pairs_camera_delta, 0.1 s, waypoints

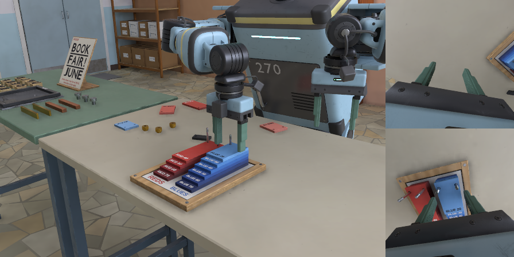R 92 35 950, 4 94 34, 68 22 -70, 66. L 329 -14 887, 4 94 34, -92 -10 38, 66. Base. Camera 434, -5 -94 -33

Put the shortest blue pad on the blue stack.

R: position x=-3 y=-11 z=-1 rotation rx=+0.1 ry=+0.1 rz=+0.3 | L: position x=+0 y=+0 z=+0 rotation rx=+0.0 ry=-0.5 rz=-0.2 | base forward=+0 left=+0 turn_left=+0.0
